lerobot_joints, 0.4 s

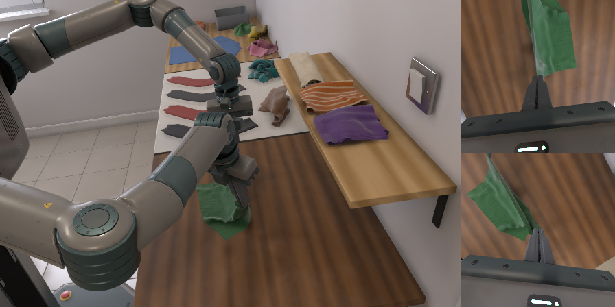R joints 79 30 -86 95 -104 74 16, 675 -88 889, 17 20 -96, 76 -65 0, 2. L joints 102 24 -123 85 -73 61 -37, 678 148 889, 0 -5 -100, -100 1 0, 2. Torso joints 709. Base. Camera 643 -810 1528, 2 83 -56, 99 -10 -11
{"right_j1.pos": 79.0, "right_j2.pos": 30.5, "right_j3.pos": -86.1, "right_j4.pos": 95.0, "right_j5.pos": -104.1, "right_j6.pos": 74.1, "right_j7.pos": 15.5, "right_grip.pos": 1, "left_j1.pos": 102.3, "left_j2.pos": 24.0, "left_j3.pos": -123.3, "left_j4.pos": 84.9, "left_j5.pos": -73.1, "left_j6.pos": 61.3, "left_j7.pos": -37.2, "left_grip.pos": 1, "t1.pos": 709.2, "forward.pos": 0.0, "left.pos": 0.0, "turn_left.pos": 0.0}

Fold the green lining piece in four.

{"right_j1.pos": 83.3, "right_j2.pos": 28.6, "right_j3.pos": -85.8, "right_j4.pos": 97.0, "right_j5.pos": -99.5, "right_j6.pos": 82.9, "right_j7.pos": 23.6, "right_grip.pos": 0, "left_j1.pos": 106.9, "left_j2.pos": 26.4, "left_j3.pos": -122.5, "left_j4.pos": 91.6, "left_j5.pos": -72.6, "left_j6.pos": 63.2, "left_j7.pos": -33.7, "left_grip.pos": 0, "t1.pos": 709.2, "forward.pos": 0.1, "left.pos": 0.0, "turn_left.pos": 0.0}
